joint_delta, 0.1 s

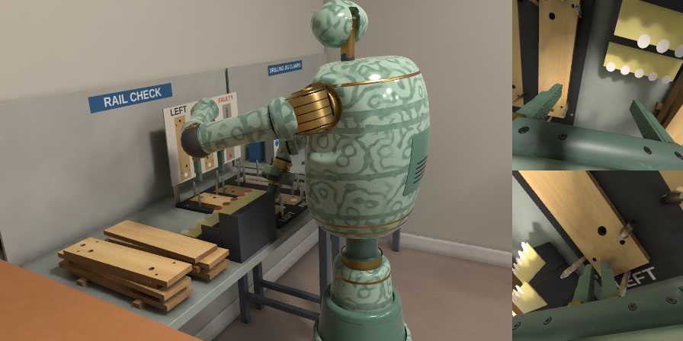R joints 50 35 -81 121 65 -81 134, 347 -35 63, 20 39 -90, -41 -80 -44, 12. L joints 78 18 -75 82 115 -121 -78, 506 78 184, 0 0 -100, 0 100 0, 110. Torso joints 409. Base. Camera -436 1203 623, 53 -79 -29, -84 -54 -6

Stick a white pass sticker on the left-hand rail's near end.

R499502500500499502498500 B500500500
